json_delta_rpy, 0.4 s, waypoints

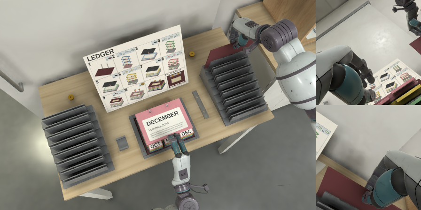R 1019 -395 239, 12 0 -99, 99 1 12, 0, tips 21 45 154, 26 64 151, 6 65 153. L 753 -18 111, 95 -4 -31, -31 10 -95, 13, tips 22 -41 153, 34 -75 154, 9 -74 154. Base. Camera 539 124 1114, 35 -13 -93, -36 -93 -1

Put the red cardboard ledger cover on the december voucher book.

{"right": {"position": {"x": 1.1, "y": 10.8, "z": 60.9}, "rotation": {"roll": -0.1, "pitch": -0.3, "yaw": -0.5}, "thumb": {"thumb_x": 3.1, "thumb_y": 15.5, "thumb_z": -4.6}, "index": {"index_x": 3.3, "index_y": -15.3, "index_z": -7.6}, "middle": {"middle_x": 0.7, "middle_y": -6.6, "middle_z": -3.4}}, "left": {"position": {"x": -5.6, "y": 24.6, "z": 30.2}, "rotation": {"roll": -1.1, "pitch": 10.8, "yaw": 2.2}, "thumb": {"thumb_x": 0.1, "thumb_y": -0.1, "thumb_z": 0.0}, "index": {"index_x": -0.7, "index_y": 0.3, "index_z": -0.1}, "middle": {"middle_x": -0.4, "middle_y": 0.1, "middle_z": -0.3}}, "base": {"forward": 0.0, "left": -0.2, "turn_left": 0.0}}
